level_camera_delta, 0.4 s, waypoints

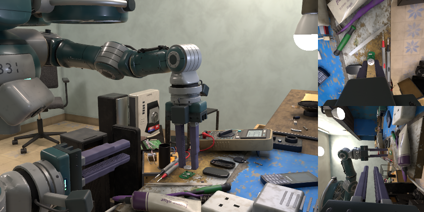R -63 184 471, 60 0 80, -4 100 3, 14. L 65 264 612, 6 100 -3, -87 7 48, 19. Camera 290, 0 22 98, 100 0 0

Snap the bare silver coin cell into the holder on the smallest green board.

R500500500 L501513500500500500492
